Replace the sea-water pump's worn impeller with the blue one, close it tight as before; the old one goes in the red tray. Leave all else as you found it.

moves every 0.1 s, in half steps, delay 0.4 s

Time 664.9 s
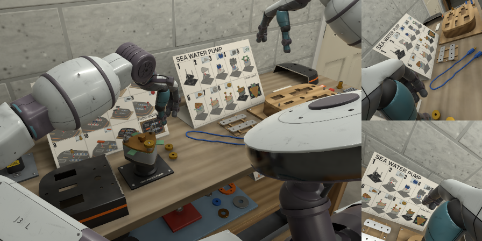C530 R582568503500600501461499592119t521488652i530628654m506628654e671585435 L488614457501600503471504404033t522468653i534415654m509415654e403579347

L503542516501438504500
L502548510501436504500e540484553
L501554504500436502500e542490554
L500554502500438502500e542496554
L500556500499438504500e548504561
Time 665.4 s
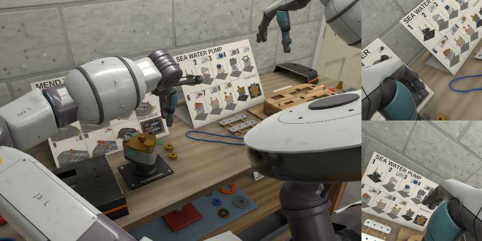C530 R582568502500600501461499592119t521488652i530628654m506628654e671585435 L488621464499600504523504403033t522468653i534415654m509415654e409574356

L500554502499438504500e550510563
L500554502498442502500e549514559
L500540500498458502500
hold
hold
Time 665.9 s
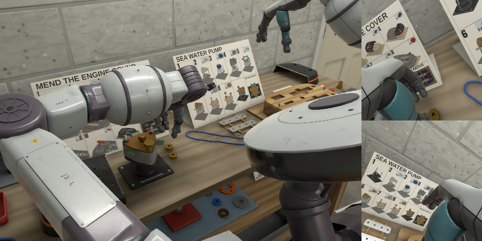C530 R582568503500600501461499592119t521488652i530628654m506628654e671585435 L489636465497600503576504436033t522468653i534415654m509415654e422573373

L500500498500500502500
hold
Lt500502500i500499500m500499500
L500510502500492500500t500505500i500495500m500495500
L498522500500480500500t500506500m500495500e518500517
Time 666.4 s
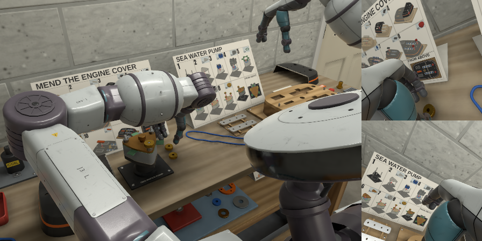C530 R582568502500600501461499592119t521488652i530628654m506628654e671585435 L488641465496600502587504451033t522468653i534415654m509415654e427575378

L498528500498478500500e519488514
L500524500498488500500e514484507
L500522500500496500500e507494505
L500520498e503502504
L498516498
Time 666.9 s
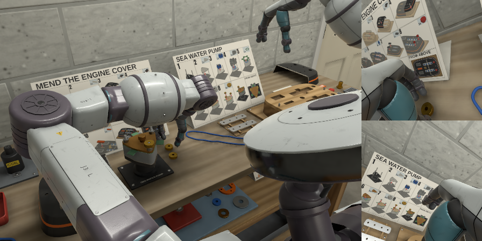C530 R582568503500600501461499592119t521488652i530628654m506628654e671585435 L488645465496600501592504460043t521474653i534410654m509410654e430575381

hold
hold
hold
Lt500497500i500503500m500503500
Lt500493500i500507500m500507500
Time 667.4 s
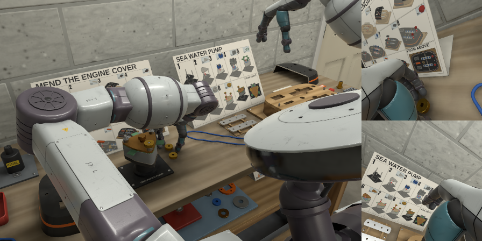C530 R582568503500600501461499592119t521488652i530628654m506628654e671585435 L488649465496600501592504462044t521475653i534410654m509410654e430574381

Lt500490500i500510500m500510500
Lt500490500i500511500m500511500
Lt500491500i500505500m500504500
Lt500492500i500505500m500504500
Lt500499499i499502499m500501499
L500502500t501494498i499505498m499505498
Lt501487496i498508497m499507497
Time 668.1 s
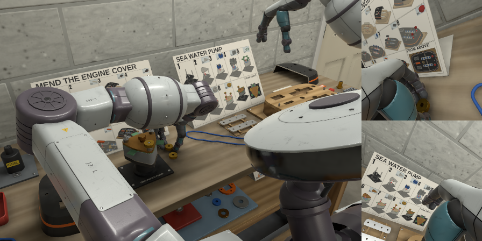C530 R582568503500600501461499592119t521488652i530628654m506628654e671585435 L488649465496600501592504462024t521466653i534422655m509422654e430574381

Li499507498
Lt502485496i499508498m500507498
hold
L500492500
L500478502t501485496
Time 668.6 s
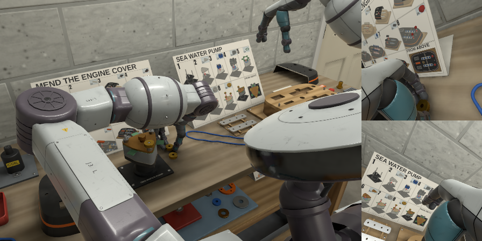C530 R582568503500600501461499592119t521488652i530628654m506628654e671585435 L488649465496600501592504462021t521464653i533423654m509423654e430574381

L500454502500496500500
L500432500500494500500e506464491
L497412496500494502500e512452489
L497400495500494502500e509450484
L486400482500492500500e499452474
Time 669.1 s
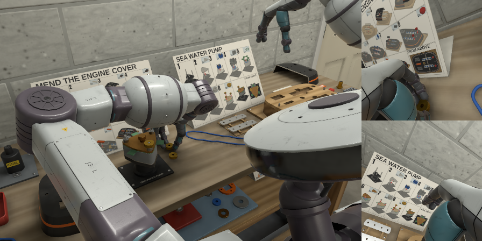C530 R582568503500600501461499592119t521488652i530628654m506628654e671585435 L488646465496600501593504462020t521464653i534423654m509423654e431572381

L472408465498492500500e486456462
L460418447498492500500e468464447
L451432433500492500500e460470437
L450448429500492500500e458478435
L453464434498492500500e461486441
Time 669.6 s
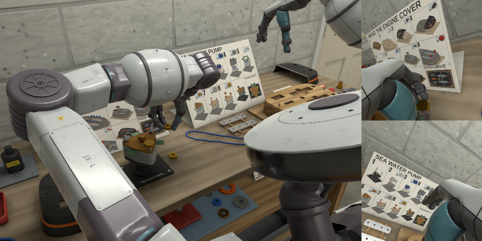C530 R582568503500600501461499592119t521488652i530628654m506628654e671585435 L486622462496600501595505469020t521464653i534423654m509423654e430560374

L466490456498494500500
L486518481498496500500
L497530496
L500522502
hold
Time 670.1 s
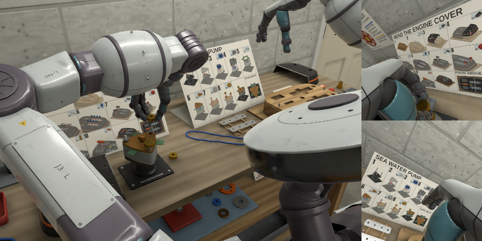C530 R582568502500600501461499592119t521488652i530628654m506628654e671585435 L474607445496600501597504475020t521464653i534423654m509423654e420555359

hold
L500500498
hold
L500502502
L500502502
